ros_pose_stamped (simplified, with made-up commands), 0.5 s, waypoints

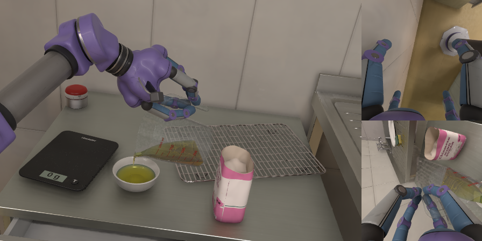R 677 -614 222, 71 -44 -54, 7 81 -58, 9, tips 0 -13 178, 16 1 179, 0 16 178, -13 0 178. L 444 406 267, 0 0 -100, 0 -100 0, 195, tips 0 110 179, 110 0 179, 0 -110 179, -110 0 179. Camera -7 -1020 616, 74 46 -49, 57 -82 10
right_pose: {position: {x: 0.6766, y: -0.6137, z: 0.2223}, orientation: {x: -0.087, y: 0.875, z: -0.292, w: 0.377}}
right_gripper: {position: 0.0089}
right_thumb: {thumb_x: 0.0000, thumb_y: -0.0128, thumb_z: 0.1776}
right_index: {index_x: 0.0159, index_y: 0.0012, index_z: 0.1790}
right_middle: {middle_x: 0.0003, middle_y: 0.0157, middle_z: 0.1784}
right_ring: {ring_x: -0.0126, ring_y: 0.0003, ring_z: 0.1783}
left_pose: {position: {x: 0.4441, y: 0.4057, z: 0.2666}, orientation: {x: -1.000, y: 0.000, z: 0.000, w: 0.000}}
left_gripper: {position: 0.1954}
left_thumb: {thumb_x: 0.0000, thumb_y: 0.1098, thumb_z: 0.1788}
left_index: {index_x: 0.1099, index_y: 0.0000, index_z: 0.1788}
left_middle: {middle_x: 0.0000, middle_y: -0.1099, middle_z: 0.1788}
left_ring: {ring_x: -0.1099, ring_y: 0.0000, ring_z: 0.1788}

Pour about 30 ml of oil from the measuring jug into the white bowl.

right_pose: {position: {x: 0.6751, y: -0.6116, z: 0.2234}, orientation: {x: -0.086, y: 0.871, z: -0.294, w: 0.383}}
right_gripper: {position: 0.0000}
right_thumb: {thumb_x: -0.0010, thumb_y: 0.0072, thumb_z: 0.1646}
right_index: {index_x: -0.0221, index_y: -0.0057, index_z: 0.1500}
right_middle: {middle_x: -0.0030, middle_y: -0.0198, middle_z: 0.1524}
right_ring: {ring_x: 0.0144, ring_y: 0.0111, ring_z: 0.1593}
left_pose: {position: {x: 0.4440, y: 0.4058, z: 0.2667}, orientation: {x: -1.000, y: 0.000, z: 0.000, w: 0.000}}
